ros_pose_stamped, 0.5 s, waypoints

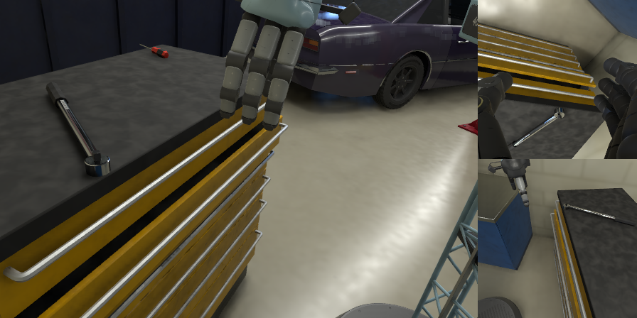R 589 225 1258, 12 6 -99, 16 98 8, 124, tips 0 -77 176, 30 71 178, 0 71 178, -30 71 178. Camera 590 754 1441, 4 -87 -49, -99 -9 8
pose: {position: {x: 0.5892, y: 0.2251, z: 1.2581}, orientation: {x: 0.083, y: 0.994, z: 0.035, w: 0.055}}
gripper: {position: 0.1241}
thumb: {thumb_x: 0.0000, thumb_y: -0.0766, thumb_z: 0.1761}
index: {index_x: 0.0303, index_y: 0.0708, index_z: 0.1779}
middle: {middle_x: 0.0000, middle_y: 0.0708, middle_z: 0.1779}
ring: {ring_x: -0.0303, ring_y: 0.0708, ring_z: 0.1779}

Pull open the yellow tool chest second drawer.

pose: {position: {x: 0.5903, y: 0.1859, z: 1.1846}, orientation: {x: 0.227, y: 0.956, z: 0.104, w: 0.152}}
gripper: {position: 0.0918}
thumb: {thumb_x: 0.0000, thumb_y: -0.0624, thumb_z: 0.1754}
index: {index_x: 0.0303, index_y: 0.0498, index_z: 0.1780}
middle: {middle_x: 0.0000, middle_y: 0.0498, middle_z: 0.1780}
ring: {ring_x: -0.0303, ring_y: 0.0498, ring_z: 0.1780}
